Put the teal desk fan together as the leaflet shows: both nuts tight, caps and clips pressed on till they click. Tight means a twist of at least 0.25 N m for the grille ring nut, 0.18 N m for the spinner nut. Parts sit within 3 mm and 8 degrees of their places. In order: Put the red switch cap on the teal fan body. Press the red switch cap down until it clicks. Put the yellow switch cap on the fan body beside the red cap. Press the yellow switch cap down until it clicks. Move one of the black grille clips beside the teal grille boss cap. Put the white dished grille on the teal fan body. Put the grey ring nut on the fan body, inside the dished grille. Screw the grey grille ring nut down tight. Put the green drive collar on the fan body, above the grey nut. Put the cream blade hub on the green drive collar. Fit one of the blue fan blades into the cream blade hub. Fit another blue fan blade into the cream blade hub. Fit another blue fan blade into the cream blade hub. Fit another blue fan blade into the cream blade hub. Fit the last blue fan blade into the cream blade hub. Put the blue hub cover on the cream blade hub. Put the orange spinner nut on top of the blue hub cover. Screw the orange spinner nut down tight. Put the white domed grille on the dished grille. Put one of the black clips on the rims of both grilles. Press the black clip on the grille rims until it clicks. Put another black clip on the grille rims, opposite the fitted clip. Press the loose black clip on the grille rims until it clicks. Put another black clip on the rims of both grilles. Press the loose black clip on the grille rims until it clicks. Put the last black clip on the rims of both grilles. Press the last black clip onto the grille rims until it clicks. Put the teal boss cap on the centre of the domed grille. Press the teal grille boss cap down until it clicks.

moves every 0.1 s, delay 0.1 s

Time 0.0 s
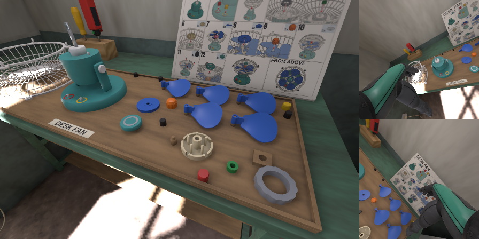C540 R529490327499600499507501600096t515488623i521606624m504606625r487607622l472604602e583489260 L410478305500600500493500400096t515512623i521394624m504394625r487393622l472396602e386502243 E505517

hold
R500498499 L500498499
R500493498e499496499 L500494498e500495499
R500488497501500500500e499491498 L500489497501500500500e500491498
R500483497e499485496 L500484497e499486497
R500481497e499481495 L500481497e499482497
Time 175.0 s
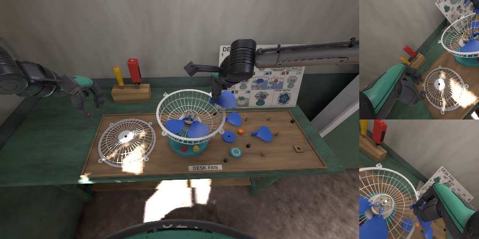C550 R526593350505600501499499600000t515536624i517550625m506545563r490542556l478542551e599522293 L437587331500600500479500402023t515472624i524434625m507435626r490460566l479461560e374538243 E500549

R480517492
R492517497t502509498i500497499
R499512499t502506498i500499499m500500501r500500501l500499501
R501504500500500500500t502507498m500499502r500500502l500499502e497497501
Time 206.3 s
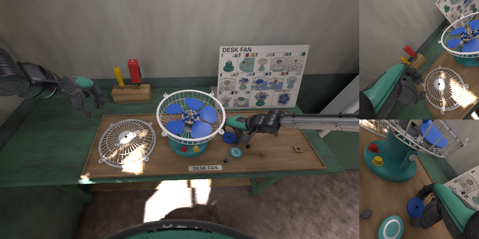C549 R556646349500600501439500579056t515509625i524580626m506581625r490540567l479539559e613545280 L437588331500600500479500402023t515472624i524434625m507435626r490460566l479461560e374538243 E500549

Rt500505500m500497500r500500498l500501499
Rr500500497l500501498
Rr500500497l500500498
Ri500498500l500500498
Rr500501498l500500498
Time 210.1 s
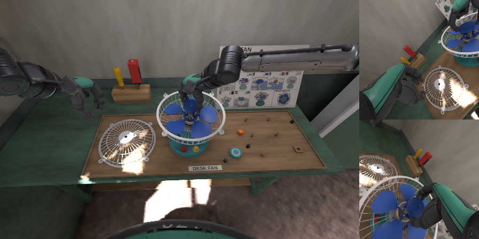C549 R511599350501600501439500579055t516510625i524579626m506580626r490541562l478540556e599526294 L437588331500600500479500402023t515472624i524434625m507435626r490460566l479461560e374538243 E500549

R499500494
R498501494500500499500
R499503495
R499505498
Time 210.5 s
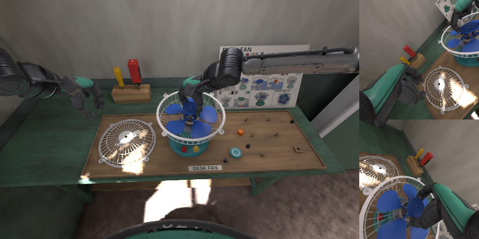C549 R510599347501600501439500579055t516510625i524579626m506580626r490541562l478540556e599527294 L437588331500600500479500402023t515472624i524434625m507435626r490460566l479461560e374538243 E500549

R500506499
R500506499
R500506498
R500506499e499500501
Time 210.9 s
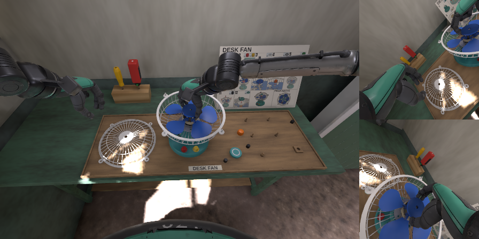C549 R510601347502600501439500579055t516510625i524579626m506580626r490541562l478540556e599528294 L437588331500600500479500402023t515472624i524434625m507435626r490460566l479461560e374538243 E500549

R500506499e499499501
R500505500501501500500
R500506500
R500505500500500500500
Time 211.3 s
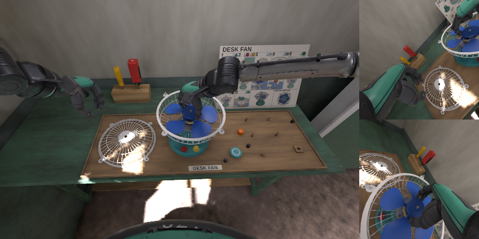C550 R510603346502600502440500580055t516510625i524579626m506580626r490541562l478540556e598528294 L437587331500600500479500402023t515472624i524434625m507435626r490460566l479461560e374538243 E500549

hold
R500501500
hold
hold
Rt500502500i500499500
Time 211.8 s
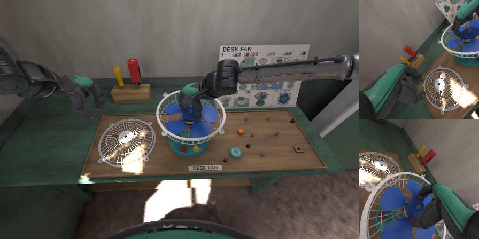C549 R510604347502600501440500580055t516509625i524580626m506580626r490541562l478540556e598528294 L437587331500600500479500402023t515472624i524434625m507435626r490460566l479461560e374538243 E500549

Rt500501500i500499500m500499500
Rt500499500i500501500m500501500
Rt500498500i500502500m500502500
Rt500498500i500503500m500503500
Rt500497500i500503500m500503500
Rt500497500i500506500m500506500r500500501l500500501
Rt500499500r500500502l500500502
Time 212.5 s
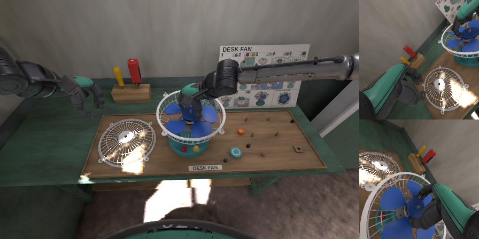C549 R510605347502600501440500580061t516507625i524583626m506583626r490541562l478540556e598528294 L437587331500600500479500402023t515472624i524434625m507435626r490460566l479461560e374538243 E500549

Rm500503500
Rr500500502l500500502
Rr500500502
hold
R500496500r500499501l501500501
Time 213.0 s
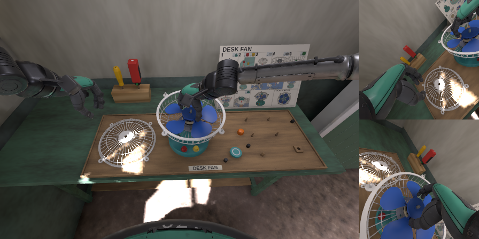C549 R510605347502600501440500580066t515506625i524587626m506587626r490541565l478540559e598528294 L437587331500600500479500402023t515472624i524434625m507435626r490460566l479461560e374538243 E500549

R500487500
R502479500t500504500i500497500m500495500
R506478501500501500500t500509500i500491500m500490500
R515481504500502500500t500511500i500489500m500488500
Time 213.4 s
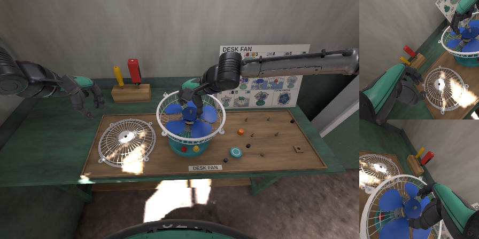C549 R511598347502600502440500580059t516510625i524584626m506583626r490540566l479539559e600526293 L437587331500600500479500402023t515472624i524434625m507435626r490460566l479461560e374538243 E500549

R528484508500503500500t499511500i500490500m500495500
R541487511500503500500t499503500m500495500e523493479
R550492512499504500500t500503500
R554499512499505500500i500498499m500498499
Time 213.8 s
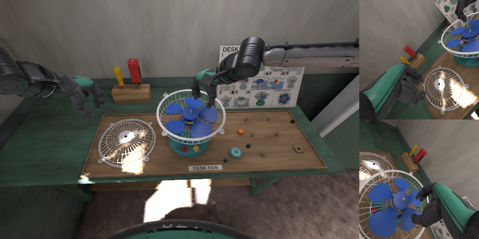C549 R526593351502600502444500583041t515518625i524574626m506575626r490540566l479539559e608524285 L437587331500600500479500402023t515472624i524434625m507435626r490460566l479461560e374538243 E500549

R554508512499505500500t501508499i500495499m500496499r500501499l500500499
R552516510500505500500t500501500i500499500m500499500r500501500l500499500
R548524508500504500500i500501501e516509480
R544532505500505501500r500500501l500500501
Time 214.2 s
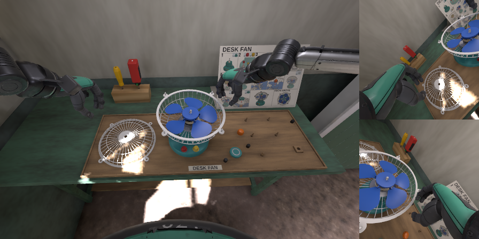C549 R547599355501600501449500586036t515521625i524572625m506573625r490541566l479539559e617528276 L437587331500600500479500402023t515472624i524434625m507435626r490460566l479461560e374538243 E500549

R537539503500505501500t500499500i500501500m500501500
R532545500500505500500
R527548498500504500500
R523550497500504500500
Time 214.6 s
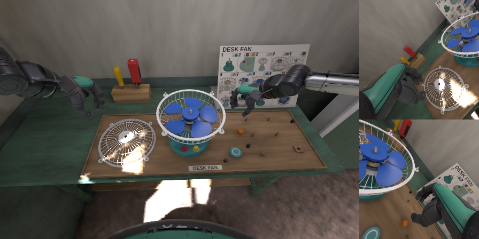C549 R561616356500600500455500589038t515520625i524573626m506573625r490541566l479539560e619534273 L437587331500600500479500402023t515472624i524434625m507435626r490460566l479461560e374538243 E500549

R520550496500505500500e497516504
R517545496500504500500e496514505
R513536497500503501500e497513503
R510525498500502500500e498510502
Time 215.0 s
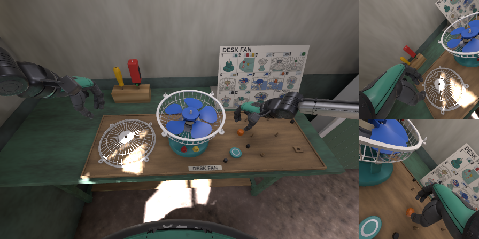C549 R568635355500600500460500592038t515520625i524573625m506573625r490541566l479539560e618540274 L437588331500600500479500402023t515472624i524434625m507435626r490460566l479461560e374538243 E500549

R505511499
R501502500
hold
hold
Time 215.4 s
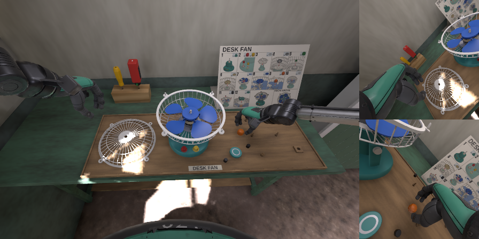C549 R570638354500600500461500592038t515520625i524573625m506573625r490541566l479539560e618541275 L437587331500600500479500402023t515472624i524434625m507435626r490460566l479461560e374538243 E500549

R500507500
R500515500t500504500i500497500m500497500
R500519499t500506500i500495500m500495500
R500516500i500495500m500495500
R500510499t500505500i500494500m500495500
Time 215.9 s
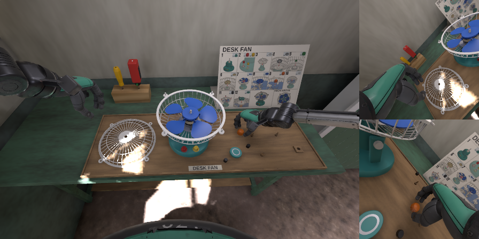C549 R570643354500600500461500592030t515524625i524569626m506570625r490541566l479539560e616545276 L437587331500600500479500402023t515472624i524434625m507435626r490460566l479461560e374538243 E500549

R500504500t500505500i500494500m500495500
Ri500494500m500495500
Rt499500500i500494500m500500499
Rt500501500i500498500m500499500
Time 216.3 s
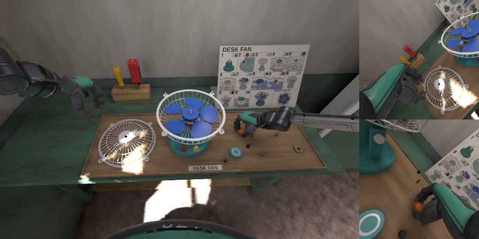C549 R570645354500600500461500592022t515527625i524563626m506566626r490541566l479539560e616545277 L437587331500600500479500402023t515472624i524434625m507435626r490460566l479461560e374538243 E500549

Rt500507498i499498499m500497499r500500499l500500499
R500498500r500500497l500500497
R500487500500498500500
R500474500500495500500i500497499r500500497
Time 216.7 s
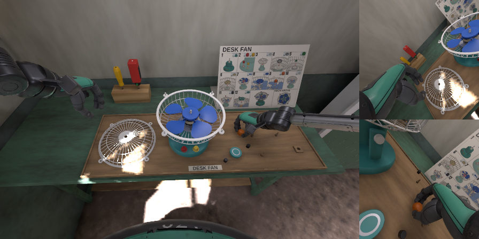C549 R570645354501600500461500592021t515528624i524563626m506566625r490541564l478539558e616544276 L437587331500600500479500402023t515472624i524434625m507435626r490460566l479461560e374538243 E500549

R497459500500489500500r500500497l501501498e508478492
R493450500500484500500m500496499e510485486
R487444500500481500500t501507499r499501498l500501498e508488488
R482444500499480500500
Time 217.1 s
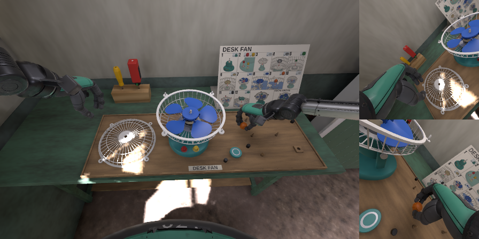C549 R568628354501600501446500584021t515528624i524562625m506566626r490541561l479540555e620538272 L437588331500600500479500402023t515472624i524434625m507435626r490460566l479461560e374538243 E500549

R475446500499479500500r500501498l500500499
R470449500499479501500
R463453499500479501500l501500499
R457459498500479500500e489489517
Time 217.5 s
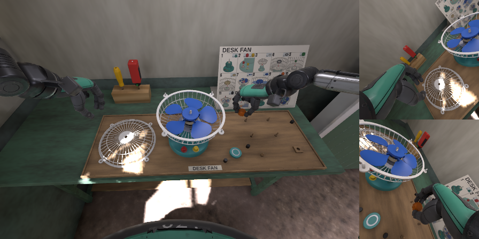C549 R558607354500600501425500566021t515528625i524562625m506566626r490542559l478540554e619534273 L437588331500600500479500402023t515472624i524434625m507435626r490460566l479461560e374538243 E500549

R451468497499479500500e482489526
R447476497499480500500e477492530
R444487495499480500500e475496529
R442493495500480500500
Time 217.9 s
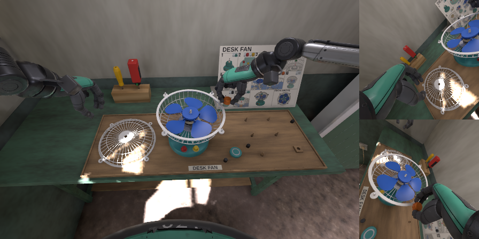C550 R537594353500600500409500541021t515528625i524562625m506566626r490542559l479540554e611530284 L437587331500600500479500402023t515472624i524434625m507435626r490460566l479461560e374537243 E500549

R442502493500480501500
R446508493500481501500
R456508494500485500500e470506523
R468506496500489500500
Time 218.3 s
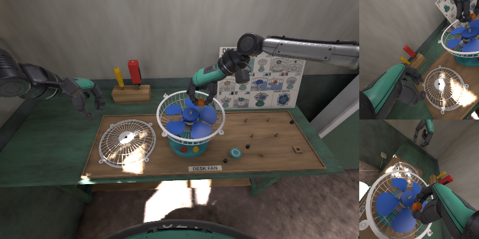C549 R514596350500600500401500515021t515528625i524562625m506566626r490542559l479540554e597533295 L437588331500600500479500402023t515472624i524434625m507435626r490460566l479461560e374538243 E500549

R483504497
hold
hold
hold
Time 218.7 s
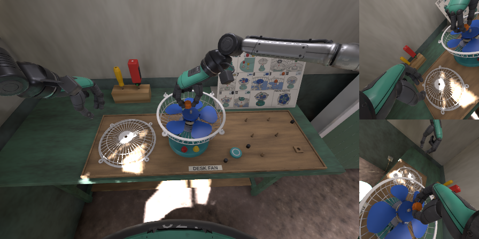C549 R508597349500600500400500508021t515528625i524562625m506566626r490542559l479540554e594533297 L437588331500600500479500402023t515472624i524434625m507435626r490460566l479461560e375538243 E500549

hold
hold
R500500499501500500500
R502500497502500500500
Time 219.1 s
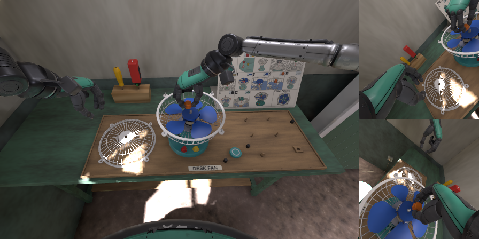C549 R508597349500600500400500508021t515528625i524562625m506566626r490542559l479540554e595533297 L437588331500600500479500402023t515472624i524434625m507435626r490460566l479461560e374538243 E500549

R504500495502500499500
R504500495502500499500
R503501495502500499500m500495498
R503502496502500499500
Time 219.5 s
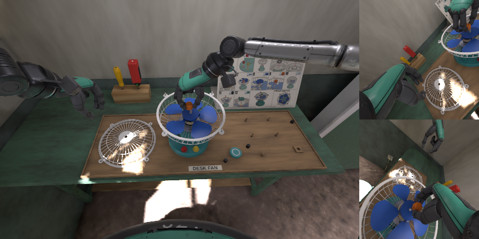C549 R509597348501600503400501508021t515528625i524562625m506566626r490542559l479540554e597533296 L437588331500600500479500402023t515472624i524434625m507435626r490460566l479461560e374538243 E500549

R503503496502500500500
R503503496502500500500
R503504496502500500500
R502505498
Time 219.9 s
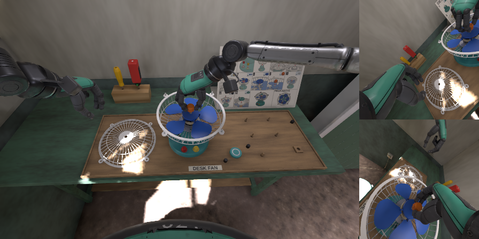C549 R511599346501600506400501508021t516528625i524562625m507565625r490542559l479540554e599533294 L437588331500600500479500402023t515472624i524434625m507435626r490460566l479461560e374538243 E500549

R500506499
R499506500
R500504500
hold
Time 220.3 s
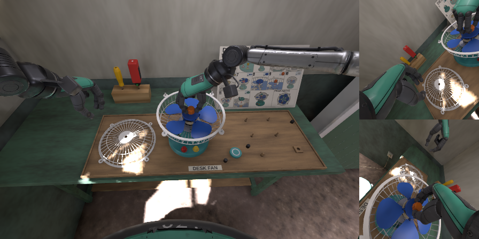C549 R511601346501600506400501508021t516528625i524562625m507565625r490542559l479540554e599534294 L437588331500600500479500402023t515472624i524434625m507435626r490460566l479461560e374538243 E500549

hold
R500500499500514499500t501509498i499497499e499482500
R500500500500528499500t501513497i499495499m499493498r499501499l500501499
R500500500500535500500m499493497r499501498l500501498
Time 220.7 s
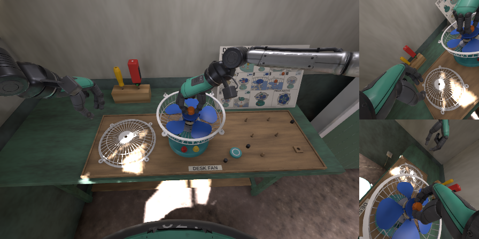C549 R511601346503600506402502520020t515528625i524562625m507566625r490542559l479540554e599527294 L437587331500600500479500402023t515472624i524434625m507435626r490460566l479461560e374538243 E500549

R500500500500535500500e498479498
R500500500500535500500m500492497r500501498e498491500
R500500500501536500500
R499500501501539500500
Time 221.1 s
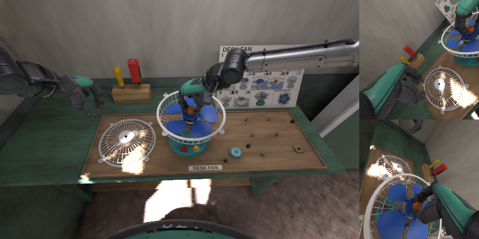C549 R511601346505600504423502564019t515530625i524563626m506566625r490543557l478541552e598523294 L437587331500600500479500402023t515472624i524434625m507435626r490460566l479461560e375538243 E500549

R499500501501547500500
R500500502501554500500e473505517
R500500502501558500500e463502520
R500499502500559500500
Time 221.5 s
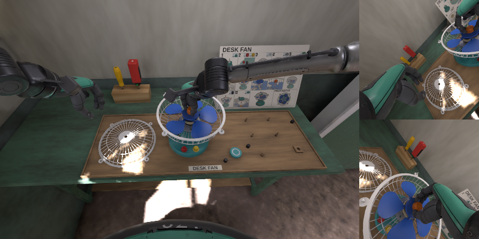C549 R510601346506600500479501598020t516530625i524563626m506566625r490543557l478541552e588524300 L437588331500600500479500402023t515472624i524434625m507435626r490460566l479461560e374538243 E500549

R501499502500559500500e453507519
R501499502500559500500
R501499501501559499500e455514512
R501499500500545499500t500508498i499496499m500495498l500500499
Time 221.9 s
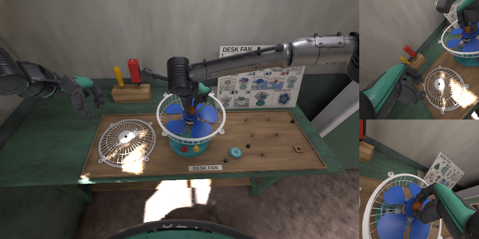C549 R510601347504600495559502581020t516529625i524562626m506565625r490543557l478541552e570529306 L437587331500600500479500402023t515472624i524434625m507435626r490460566l479461560e375538243 E500549

R501500499501504500500t500502500i500499500m500499500l500500499
R501500499501464500500t500499500i500501500m500501500l500500501e527489494
R502500498501444501500t501498500i500502500m500501500l500500501
R502500497500440501500t500498500i500503500m500502500e548488484
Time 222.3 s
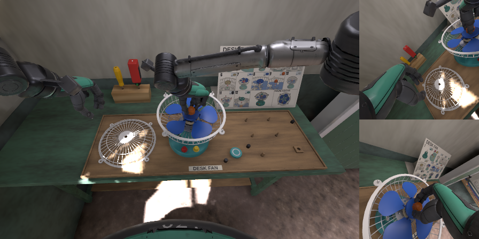C549 R510601347504600496554501584022t517527625i524563626m506566626r490543556l478541552e576527304 L437588331500600500479500402023t515472624i524434625m507435626r490460566l479461560e375538243 E500549

R502501498500440501500t499498500i500503500m500503500
R501500499500441502500t499496500i500506500m500505500r500499502l501500501e548493477
R501501498499442502500t499497499m500502499r500498505l500500503
R500499498499445502500i500503500r500499504l501498505e527490482
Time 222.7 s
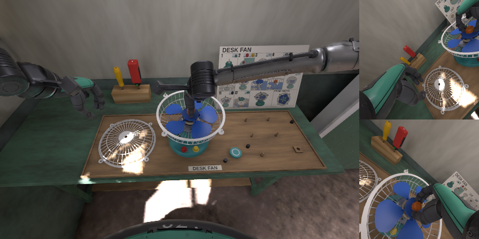C549 R511602346504600500474502597030t516524625i524569626m506570626r490542558l478541552e594525296 L437588331500600500479500402023t515472624i524434625m507435626r490460566l479461560e374538243 E500549

R501500499499453502500t499500499m500499500l500499503
R501499501500461502500r500498504
R500499501500465502500r500499504l500500502
R499499501499465502500t500504500i499493499m500495500r500499504l501499504
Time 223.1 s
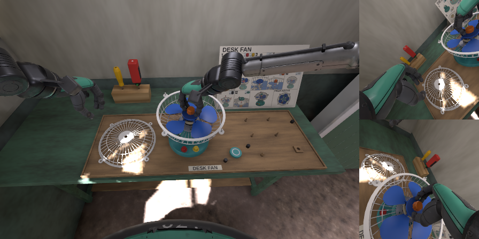C549 R511602346503600501422501563032t515523624i524570626m506570625r490540563l478540556e598523293 L437588331500600500479500402023t515472624i524434625m507435626r490460566l479461560e374538243 E500549

R499499501499464502500l501499503e503533502
R500499501499463501500t500504500i500493500m500495500
R501500500499474501500t499499500i500496500m500495500r500500501
R500500500499500501500t499500500i500499500m500499500e499499501
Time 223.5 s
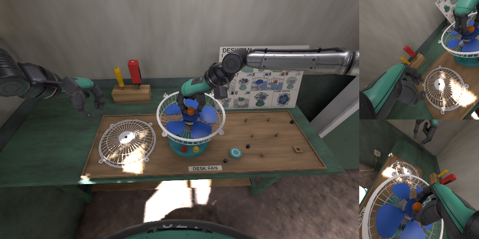C549 R511602346501600501402501518023t516526624i524564626m506565626r490540566l479539559e598535295 L437588331500600500479500402023t515472624i524434625m507435626r490460566l479461560e374538243 E500549

R501501500500524500500t500506499i499499499m500498499r500500499l500500499e506480495
R502500500501535500500t501511497i499497498m500497498r500500497l500500497
R501499499501536500500t501511497i499495498m500495497l501500497e497466497
R501499499500534500500t501510498i499493499m500493498r500500497
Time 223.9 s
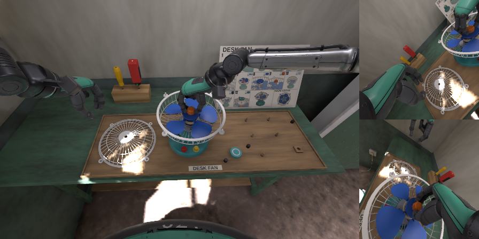C549 R511602346501600500412500548021t515528624i524564625m506566625r490540564l478539558e599524293 L437587331500600500479500402023t515472624i524434625m507435626r490460566l479461560e375538243 E500549

R500499500500533500500i499493498r500500497l501501498
R500499500500537500500i499493498m499492497l501500498
R501499500501543500500t502509498m499492497r500500497l500500498e488500508
R501498500501549500500r500500497l500500498
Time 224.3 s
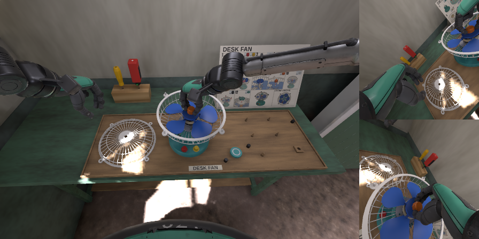C550 R511601346500600499445501584021t515529624i524564625m506565625r490540561l479540555e596520294 L437587331500600500479500402023t515472624i524434625m507435626r490460566l479461560e375538243 E500549

R500498500501554500500e469503518
R500499500501558500500m500494498r500501497l500501498
R500498500501559500500e454504520
R500498500500560500500
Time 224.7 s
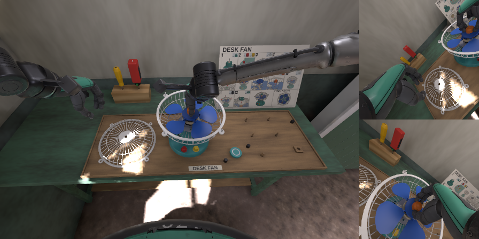C549 R511602346500600500518500598021t516528624i524564625m506564625r490540558l479540553e581522302 L437588331500600500479500402023t515472624i524434625m507435626r490460566l479461560e374538243 E500549

R500498500500560500500r500501499l500501499
R500498499500549499500t501507498i499496499m500496499e462513510
R500498499500508499500t500502500i500499500m500499500
R500499499500467499500t501500500i500501500m500501500r500499500l500499501
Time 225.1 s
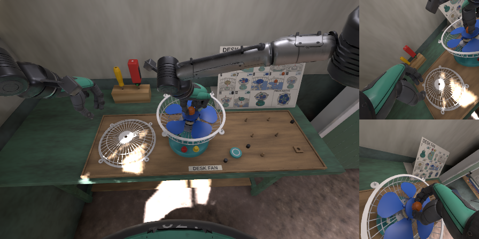C550 R511602346500600500579500562021t515528624i524563625m506564626r490541557l478541551e568526305 L437588331500600500479500402023t515472624i524434625m507435626r490460566l479461560e375538243 E500549

R501498499500445500500t500499500i500502500m500501500e541486488
R501499498499441500500t500499500i500502500m500502500
R501500499499440500500t499498500i500503500m500503500e547489480
R500502499499441500500t500497500i500503500m500503500
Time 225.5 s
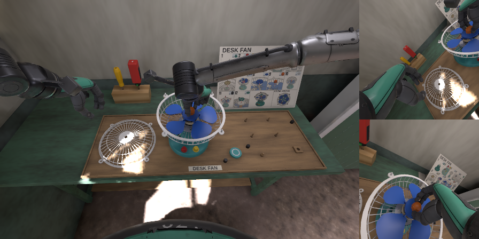C549 R511602347501600500517500599025t516526625i524566625m506566626r491540557l478540552e585522301 L437588331500600500479500402023t515472624i524434625m507435626r490460566l479461560e374538243 E500549

R500501499499444501500t500498500
R500500499499448501500i500502500m500502500r500500502l501500501e524492484
R501500499500454501500r500501504l500500503
R500499500500461501500t499500500r500500505l500499503
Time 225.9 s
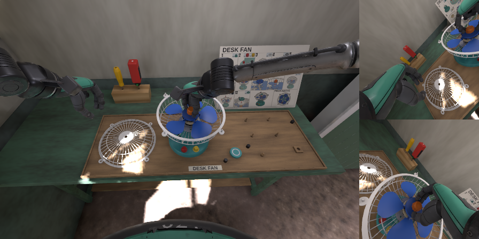C549 R511602346501600500444501583030t516524625i524569625m506569626r491540558l478540553e596519294 L437588331500600500479500402023t515472624i524434625m507435626r490460566l479461560e374538243 E500549

R500500500499466501500
R499499501500468501500t499504500i500497500m500496500r499499506l501499505e508519499
R499500501500466501500t500506500i500495500m500494500e511540500 Le500500500
R500500500499463501500t500506500m500494500r500500503e505550503
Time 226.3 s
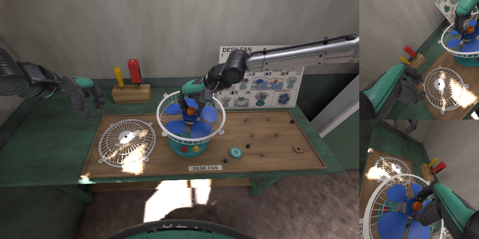C549 R511601346501600501412501548027t515525625i524568625m506568626r490540564l479539558e599526294 L437588331500600500479500402023t515472624i524434625m507435626r490460566l479461560e375538243 E500549

R501500500499463501500t500501500i500495500m500494500e498547504
R500500500500475501500i500495500m500499499
R500500500i500495500
R500499500500498500500t499507498i499499499m500496498
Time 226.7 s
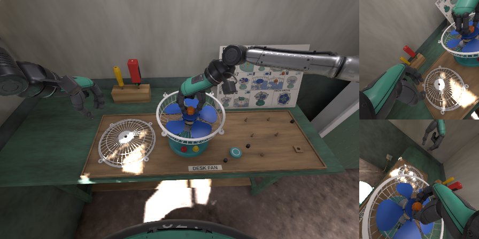C550 R511601346500600500400500508023t516526625i524563626m506565626r490540566l479539560e598538295 L437587331500600500479500402023t515472624i524434625m507435626r490460566l479461560e374538243 E500549

Rt500512497i499498498m500494498r500500497l500500498
Ri499498499l501500497
Rr500500497
Rr500500497l501500497
